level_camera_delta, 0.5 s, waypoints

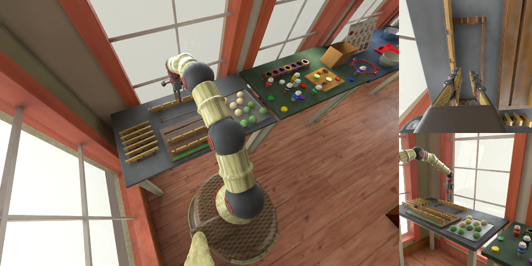R -149 817 760, 1 100 -1, 41 -1 -91, 23. Base. Camera 1726, 0 87 50, 100 0 0

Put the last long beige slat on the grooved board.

R476501535501500501500
